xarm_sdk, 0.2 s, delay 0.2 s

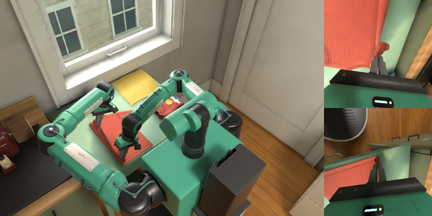R 392 108 809, 0 37 -93, 0 93 37, 4. L 619 102 851, 0 37 -93, 2 93 37, 4. Base. Camera -249 412 1912, 51 -44 -74, -65 -76 1
right.set_servo_cartesian([392.3, 108.5, 809.4, 158.2, -0.2, 179.8])
right.set_gripper_position(34)
left.set_servo_cartesian([619.5, 102.1, 851.4, 158.0, -0.4, 179.2])
left.set_gripper_position(28)
base.move(0.0, 0.0, 0.0)

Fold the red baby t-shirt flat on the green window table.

right.set_servo_cartesian([392.2, 108.0, 808.6, 156.9, -0.2, 179.8])
right.set_gripper_position(45)
left.set_servo_cartesian([619.4, 98.5, 849.3, 156.8, -0.5, 179.2])
left.set_gripper_position(0)
